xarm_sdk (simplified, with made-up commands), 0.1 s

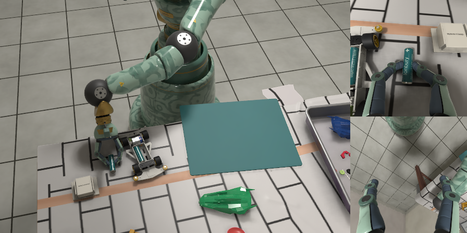R 357 21 1005, 0 0 -100, 0 100 0, 83, tips 0 -49 96, 0 49 97. L 645 247 761, 46 54 -70, 76 -65 0, 8, tips 0 9 96, 0 -10 96. Camera 955 650 1534, -52 -36 -77, -59 81 2
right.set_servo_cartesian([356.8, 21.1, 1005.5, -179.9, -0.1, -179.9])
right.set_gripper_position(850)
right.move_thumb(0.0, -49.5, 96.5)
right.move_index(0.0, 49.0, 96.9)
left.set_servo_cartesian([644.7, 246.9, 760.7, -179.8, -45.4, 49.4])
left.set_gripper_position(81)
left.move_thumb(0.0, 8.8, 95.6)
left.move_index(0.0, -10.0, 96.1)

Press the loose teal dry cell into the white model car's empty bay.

right.set_servo_cartesian([357.1, 21.0, 1005.4, -179.9, -0.1, -179.9])
left.set_servo_cartesian([644.5, 247.4, 771.4, -180.4, -45.1, 50.8])
left.set_gripper_position(0)
left.move_thumb(0.0, -11.1, 83.5)
left.move_index(0.0, 18.4, 76.6)
